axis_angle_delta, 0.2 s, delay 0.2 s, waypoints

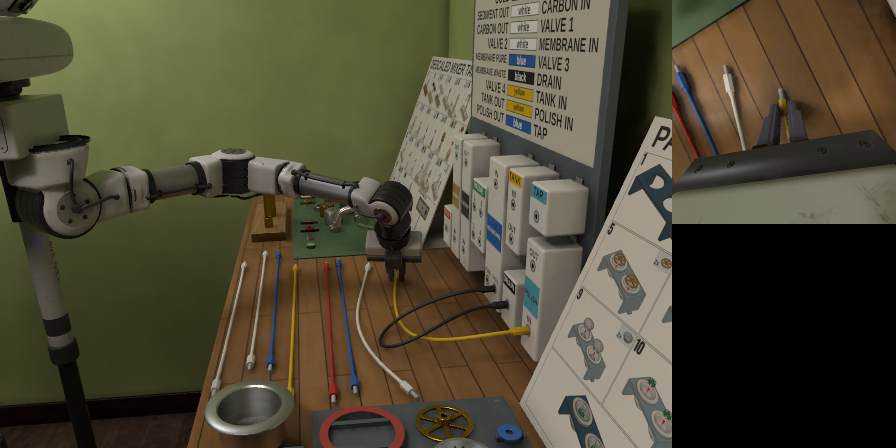R 841 165 15, 12 48 -87, 97 -24 0, 12. Base. Camera 659 -950 505, 5 95 -31, 100 -6 -4

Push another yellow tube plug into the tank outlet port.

position: 0.0 -0.9 1.8; rotation: -0.33 0.09 -0.94 0.7; gripper: 0.0
base: 0.0 0.0 0.0
